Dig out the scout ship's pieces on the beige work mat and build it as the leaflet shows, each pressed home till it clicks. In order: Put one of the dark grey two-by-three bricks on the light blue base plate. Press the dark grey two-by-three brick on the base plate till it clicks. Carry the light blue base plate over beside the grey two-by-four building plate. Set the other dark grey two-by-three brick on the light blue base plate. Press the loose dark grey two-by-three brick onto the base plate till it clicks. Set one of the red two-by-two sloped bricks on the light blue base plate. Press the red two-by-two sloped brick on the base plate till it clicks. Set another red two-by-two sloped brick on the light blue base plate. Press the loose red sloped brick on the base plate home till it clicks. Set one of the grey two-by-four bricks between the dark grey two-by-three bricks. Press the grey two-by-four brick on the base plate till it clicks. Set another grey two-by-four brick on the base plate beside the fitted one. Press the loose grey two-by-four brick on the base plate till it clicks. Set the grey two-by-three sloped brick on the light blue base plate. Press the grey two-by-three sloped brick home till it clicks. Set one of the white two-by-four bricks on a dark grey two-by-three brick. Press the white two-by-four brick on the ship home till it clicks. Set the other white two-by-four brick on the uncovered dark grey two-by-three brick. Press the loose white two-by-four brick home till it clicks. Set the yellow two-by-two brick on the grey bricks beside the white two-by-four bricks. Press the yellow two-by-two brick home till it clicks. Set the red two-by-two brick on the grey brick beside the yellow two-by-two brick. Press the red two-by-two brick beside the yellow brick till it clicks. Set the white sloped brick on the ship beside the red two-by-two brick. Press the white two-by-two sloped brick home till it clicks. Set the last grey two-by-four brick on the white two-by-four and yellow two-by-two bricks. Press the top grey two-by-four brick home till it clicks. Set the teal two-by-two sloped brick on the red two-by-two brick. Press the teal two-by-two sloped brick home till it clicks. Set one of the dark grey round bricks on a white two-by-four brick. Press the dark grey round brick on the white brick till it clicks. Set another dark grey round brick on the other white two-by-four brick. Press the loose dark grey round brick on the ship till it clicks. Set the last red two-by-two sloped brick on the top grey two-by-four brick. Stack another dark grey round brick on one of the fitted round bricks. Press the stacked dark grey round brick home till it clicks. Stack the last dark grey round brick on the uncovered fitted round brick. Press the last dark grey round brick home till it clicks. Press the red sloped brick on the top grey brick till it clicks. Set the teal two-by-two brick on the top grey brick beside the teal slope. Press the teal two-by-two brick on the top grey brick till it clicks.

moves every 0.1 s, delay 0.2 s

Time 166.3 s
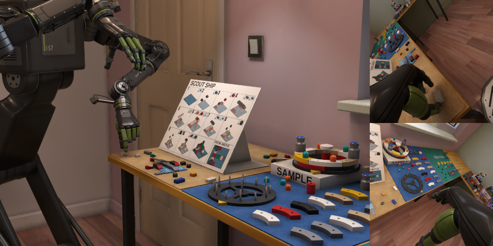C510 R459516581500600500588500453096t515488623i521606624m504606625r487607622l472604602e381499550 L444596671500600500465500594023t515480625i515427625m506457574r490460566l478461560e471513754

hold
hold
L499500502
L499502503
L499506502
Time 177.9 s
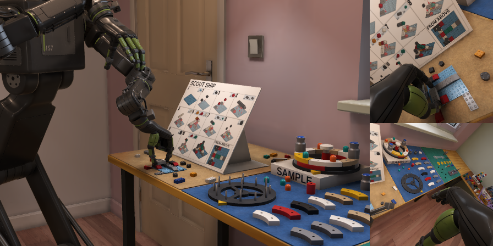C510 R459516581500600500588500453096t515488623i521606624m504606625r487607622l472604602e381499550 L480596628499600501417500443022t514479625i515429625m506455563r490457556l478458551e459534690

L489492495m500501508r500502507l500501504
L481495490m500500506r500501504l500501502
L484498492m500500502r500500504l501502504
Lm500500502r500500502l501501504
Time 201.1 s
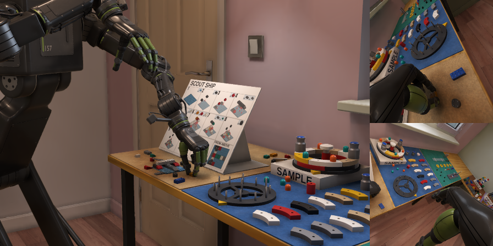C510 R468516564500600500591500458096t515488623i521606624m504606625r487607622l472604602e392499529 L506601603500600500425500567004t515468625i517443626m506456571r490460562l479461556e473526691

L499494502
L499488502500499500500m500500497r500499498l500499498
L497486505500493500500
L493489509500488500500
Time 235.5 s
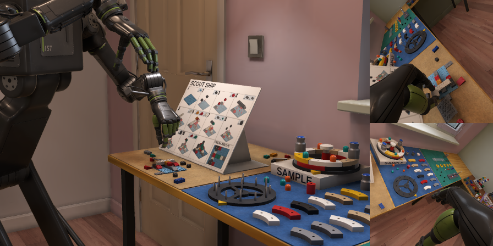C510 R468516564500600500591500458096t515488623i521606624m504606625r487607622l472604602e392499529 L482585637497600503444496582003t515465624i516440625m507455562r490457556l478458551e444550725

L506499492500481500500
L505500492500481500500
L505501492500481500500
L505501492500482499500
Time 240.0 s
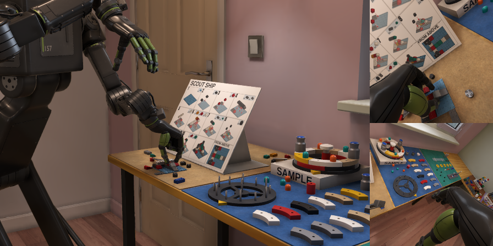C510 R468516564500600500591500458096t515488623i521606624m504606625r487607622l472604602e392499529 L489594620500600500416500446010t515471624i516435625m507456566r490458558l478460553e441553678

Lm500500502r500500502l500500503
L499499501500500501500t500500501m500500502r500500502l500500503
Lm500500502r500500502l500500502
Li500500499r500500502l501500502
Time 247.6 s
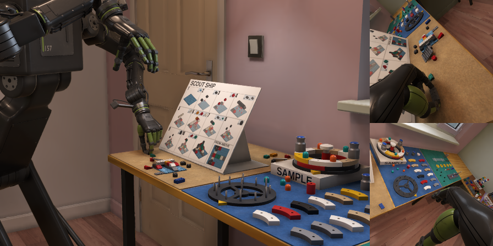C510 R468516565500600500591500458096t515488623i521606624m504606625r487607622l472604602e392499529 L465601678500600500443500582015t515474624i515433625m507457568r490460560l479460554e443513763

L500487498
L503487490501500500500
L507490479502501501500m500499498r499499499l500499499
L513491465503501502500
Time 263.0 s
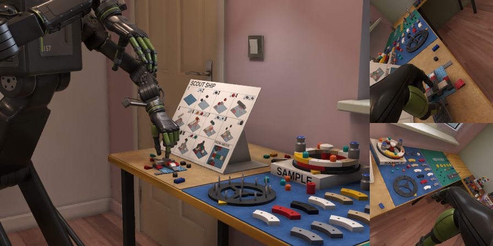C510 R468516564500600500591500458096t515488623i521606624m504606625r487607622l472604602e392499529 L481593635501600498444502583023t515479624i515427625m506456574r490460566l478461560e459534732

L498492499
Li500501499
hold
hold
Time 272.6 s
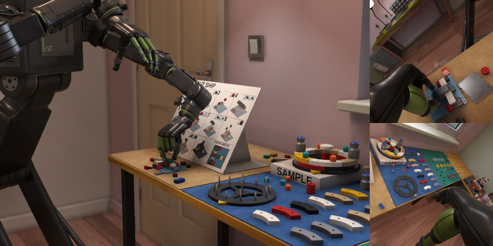C510 R468516564500600500591500458096t515488623i521606624m504606625r487607622l472604602e392499529 L488593624499600499583501556012t516472625i515436626m507455563r490457556l478459551e476522697

L512495507m500501507r500501506l501501505
L509497505t499500500r500500504
L503499502m500500503r500500503l500500503
Lm500500502r500500502l500500502
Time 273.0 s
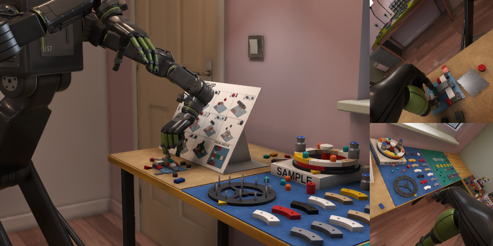C510 R468516564500600500591500458096t515488623i521606624m504606625r487607622l472604602e392499529 L491592626500600499583500556010t516471625i515435625m507457571r490459562l478460556e477520698

Lm499500502r500500502
hold
L499500501m500499502r500501501l501500501
L500503502501500499500r500501501
L501509504
L502514507l500501501
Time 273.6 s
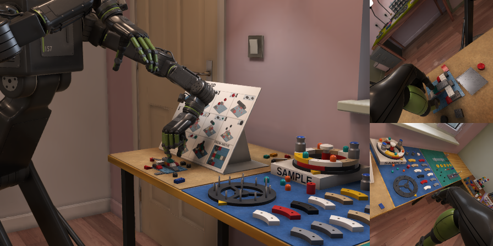C510 R468516564500600500591500458096t515488623i521606624m504606625r487607622l472604602e392499529 L492592626500600500583500556010t515471624i515435625m506457573r490459565l479460559e477520697

L503518508500500500500
L503521508i500501501
L503521506
L502519504
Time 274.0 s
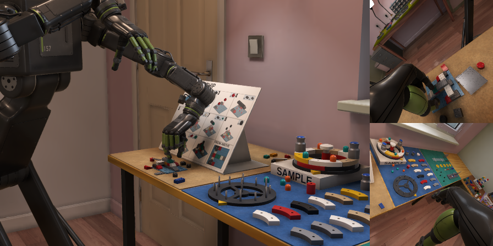C510 R467516564501600500591499458096t515488623i521606624m504606625r487607622l472604602e392499529 L492593626499600497583502556010t515471624i515435624m507456574r490460566l478461560e476522696

L501512503
L500503503
L500498503i499499502
L499494502i500499501e503493504
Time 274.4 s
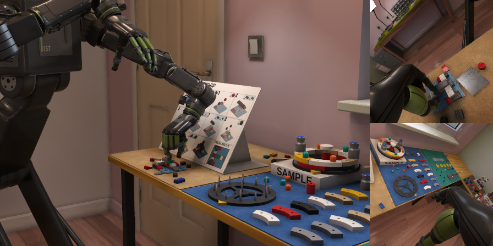C510 R468516564500600500591500458096t515488623i521606624m504606625r487607622l472604602e392499529 L491592626498600498583502555009t515471624i515437625m507456574r490460566l478461560e476521696

L498494501
L498495501
Li500500499
hold
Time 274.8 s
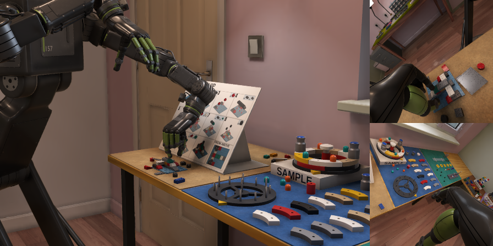C510 R469516564500600500591500458096t515488623i521606624m504606625r487607622l472604602e392499529 L492591626500600500583500556010t515471625i515436626m507456574r490460566l478461560e477520698

L500499501t500501500i500498499
L501498501500496500500
L503497501500492500500
L505496502500488500500
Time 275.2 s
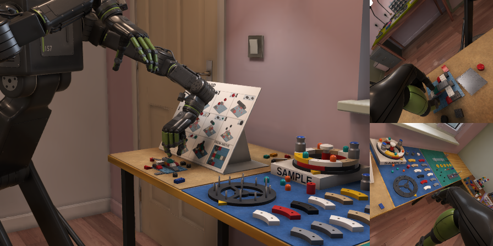C510 R468516564500600500591500458096t515488623i521606624m504606625r487607622l472604602e392499529 L492591626500600500583500556011t515471625i515435625m507456574r490460566l478461560e477519698

L505496503500484500500
L507497503500482500500
L507499503500482500500
L507500503500482499500
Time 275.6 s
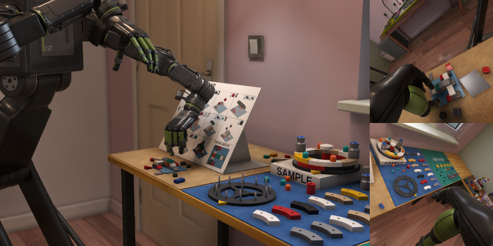C510 R468516564500600500591500458096t515488623i521606624m504606625r487607622l472604602e392499529 L494590627500600500569500572012t515472625i515434625m507456574r490460566l478461560e477520704

L506501503500482499500
L506502502499483500500e499499512
L507503502499483500500
L507504502500482500500
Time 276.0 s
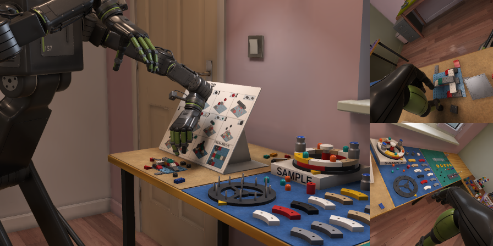C510 R468516564500600500591500458096t515488623i521606624m504606625r487607622l472604602e392499529 L497590628500600501548499588012t515472625i515434625m507456574r490460566l478461560e476520711

L506506503500482500500
L506507503500482500500
L506507503500483500500
L505507501500486499500
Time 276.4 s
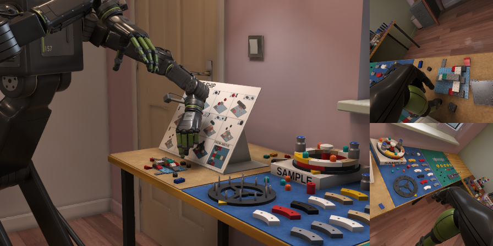C510 R468516564500600500591500458096t515488623i521606624m504606625r487607622l472604602e392499529 L501593629500600500522500597012t515472625i515434625m507456574r490460566l478461560e475520715

L504505501500490499500
L501502501499495500500
hold
L499499500500500500500
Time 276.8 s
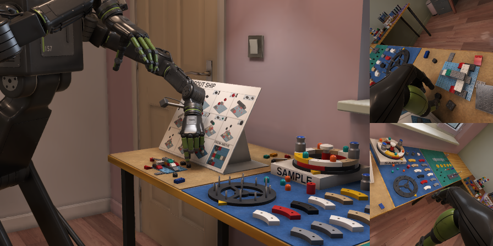C510 R468516564500600500591500458096t515488623i521606624m504606625r487607622l472604602e392499529 L503596630500600500504500600012t515472625i515434625m507456574r490460566l478461560e474521717

hold
L499500500
L499506500
L499512500
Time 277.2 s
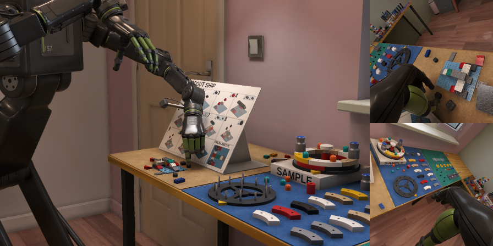C510 R468516564500600500591500458096t515488623i521606624m504606625r487607622l472604602e392499529 L503596630500600500503500600012t515472625i515434625m507456574r490460566l478461560e474521716

L500511500
L500507500
L499503500
hold
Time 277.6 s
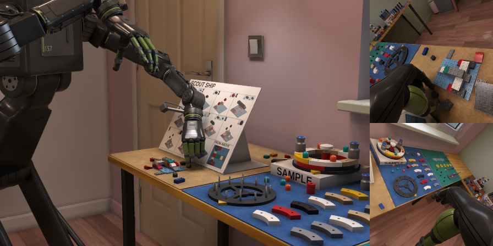C510 R468516564500600500591500458096t515488623i521606624m504606625r487607622l472604602e392499529 L503600630500600500504500600012t515472625i515434625m507456574r490460566l478461560e474523715

hold
Lt500494500i500503500
L499500501
Li500503501
Lt500493499i500504500
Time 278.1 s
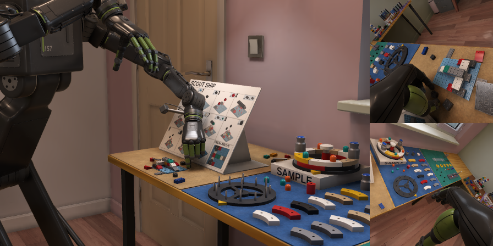C510 R468516564500600500591500458096t515488623i521606624m504606625r487607622l472604602e392499529 L503601629500600500503500600009t515470625i515436625m507456574r490460566l478461560e474523715

Lt500494499i500505500
Lt500497500
Lt501495498i501506498l501500499
Lt502489496i502510496m500500497r500500497l501500497
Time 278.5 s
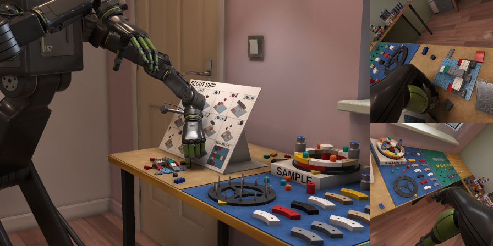C510 R468516564500600500591500458096t515488623i521606624m504606625r487607622l472604602e392499529 L503601629500600500504500600004t514466625i515439626m507456574r490460566l478461560e474523714

Lt502485495i502514495
Lm500500497r500500497
Lm500500497r500500497l501499497
Lm500500497
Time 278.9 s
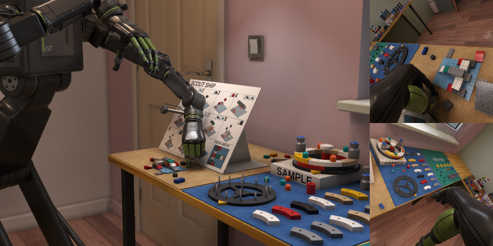C510 R468516564500600500591500458096t515488623i521606624m504606625r487607622l472604602e392499529 L503601629500600500504500600002t515465624i516440625m507456571r490460563l479461557e474523715

Lm500500497r500500497
Lm500500497r500499497l500500498
hold
L499496501m500500497r500499497l500500498e503495499
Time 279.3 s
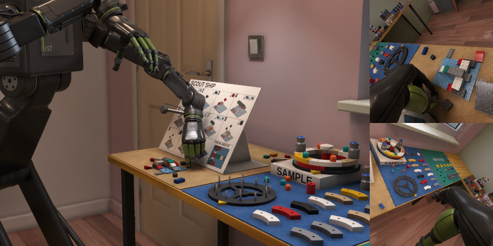C510 R468516564500600500591500458096t515488623i521606624m504606625r487607622l472604602e392499529 L503601629500600500504500600002t515465624i515439625m507456568r490460560l479460554e473523715

L499490501
L498485501500498499500m500500497r500499498l500499498
L495485502501494500500
L492485503500490500500
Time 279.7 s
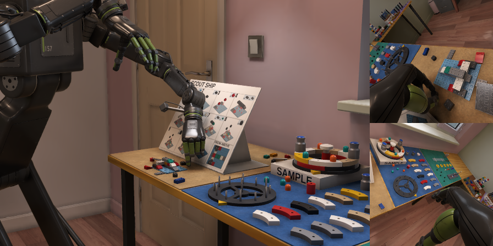C510 R468516564500600500591500458096t515488623i521606624m504606625r487607622l472604602e392499529 L503598630500600500503500600003t515465624i515439625m507456565r490459557l479460552e475521716

L488485504500487500500m500499499r499499499l500499499
L486486506500484500500
L486487505500483500500
L486491504500483500500
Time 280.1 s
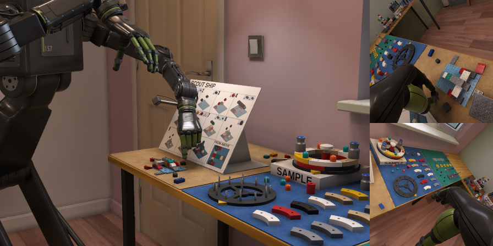C510 R468516564500600500591500458096t515488623i521606624m504606625r487607622l472604602e392499529 L499592631500600501484499599003t515465624i515439625m507455563r490458556l478459551e475517723

L486494504500483500500
L486499505500483500500
L487501505500483500500
L488503504500485500500
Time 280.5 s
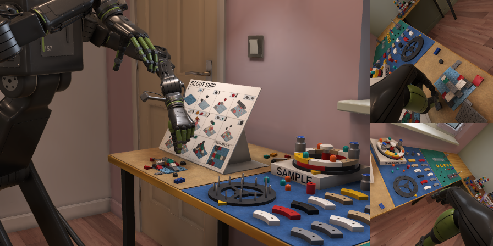C510 R468516564500600500591500458096t515488623i521606624m504606625r487607622l472604602e392499529 L493589633500600501460499592003t515465624i515439625m507455563r490458556l478459551e471519728

L491504503500489500500
L494504502500493500500
hold
hold
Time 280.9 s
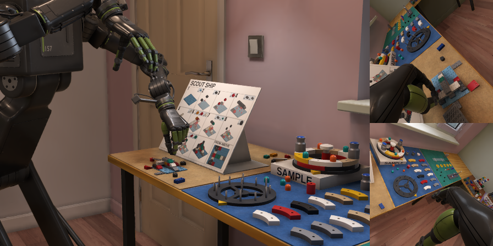C510 R468516564500600500591500458096t515488623i521606624m504606625r487607622l472604602e392499529 L489591634500600501445499583003t515465624i515439625m507455563r490458556l478459551e468524729

hold
L498500500
L497501499500501500500
L497503500
L499505500
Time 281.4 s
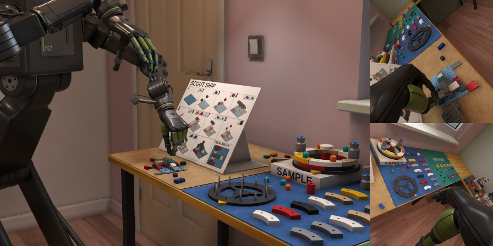C510 R468516564500600500591500458096t515488623i521606624m504606625r487607622l472604602e392499529 L489592634500600501445499583003t515465624i515439625m507455563r490458556l478459551e468525729

L499505500
L499504501t500487495r500499500
L499503501
L499502501
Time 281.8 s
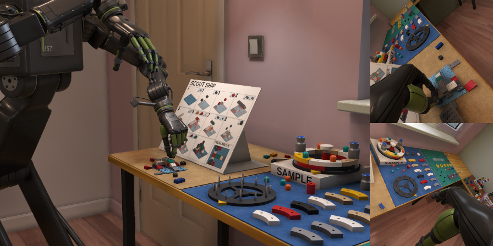C510 R468516564500600500591500458096t515488623i521606624m504606625r487607622l472604602e392499529 L488594634499600501445499584003t515465624i515439625m507455563r490458556l478459551e468526728

hold
hold
L500500500500497500500
L501500500500495500500
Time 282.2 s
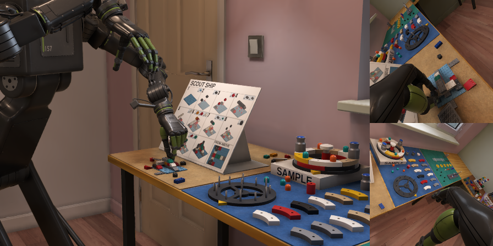C510 R468516564500600500591500458096t515488623i521606624m504606625r487607622l472604602e392499529 L488595634500600501445499584003t514465624i515439625m507455563r490457556l478459551e467526728

hold
L499500500500499500500t502487496
hold
hold
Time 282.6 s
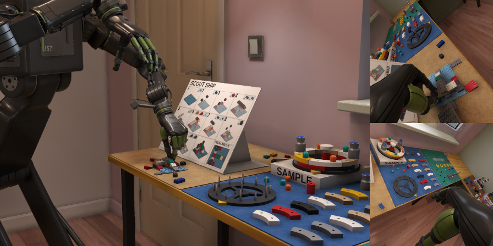C510 R468516564500600500591500458096t515488623i521606624m504606625r487607622l472604602e392499529 L489595634499600501442499581003t514465624i515440625m507455563r490457556l478459551e467527728

L499500500
L499501500
hold
hold
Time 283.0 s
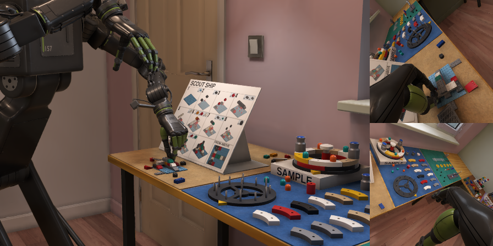C510 R468516564500600500591500458096t515488623i521606624m504606625r487607622l472604602e392499529 L489595634499600501441499581003t514465624i516440625m507455563r490457556l478459551e467527728

L499500500t502490497i502510497
L499499500t501497499i501504499
Lt500501500i500499500
L499499501t500503500i500497500
L499497501t500503500i499497500
L499495501e503495499
L499492500t500502500m500500501r500501501l500500501
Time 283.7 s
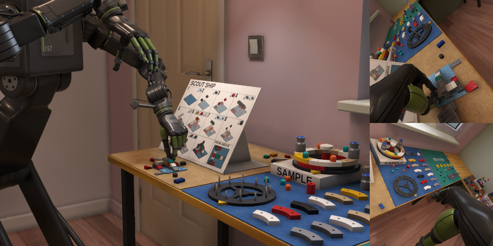C510 R468516564500600500591500458096t515488623i521606624m504606625r487607622l472604602e392499529 L488595634499600501441499581007t514468624i516437625m507455563r490457556l478459551e467527728

L499491501499500499500i500499500m500502504r500502504l500501503
L496493507t501502500m500503505r500501503l501503504
L492495512m499500505r500502506l501502505
L493497509m499500504r500501504l501501503
